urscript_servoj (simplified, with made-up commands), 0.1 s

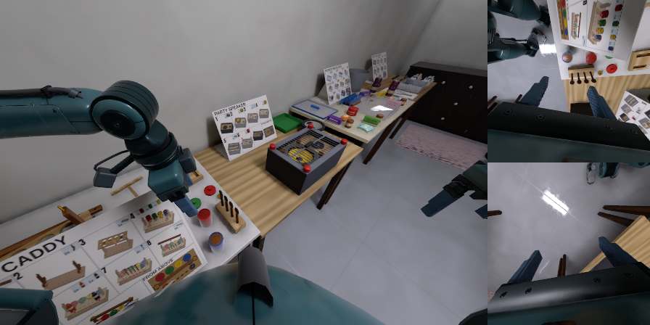R joints 24 107 -26 115 103 -82 17, 325 -462 283, 0 0 -100, 0 100 0, 110. L joints 108 51 -95 133 102 -80 14, 328 135 305, 7 -15 -99, 93 38 1, 75. Torso joints 471. Base. Camera 113 3 605, 74 3 -67, 4 -100 0
right: servoj([0.4151, 1.8611, -0.4589, 2.0007, 1.8003, -1.4375, 0.2903])
right: rq_move(0)
left: servoj([1.8864, 0.8976, -1.6550, 2.3269, 1.7783, -1.4004, 0.2416])
left: rq_move(81)
set_torso([0.471])
set_base([0.000, 0.000, 0.0000])

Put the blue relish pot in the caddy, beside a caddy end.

right: servoj([0.4159, 1.8612, -0.4578, 2.0020, 1.8013, -1.4384, 0.2917])
left: servoj([1.7736, 0.8008, -1.7561, 2.3270, 1.5853, -1.2728, 0.3933])
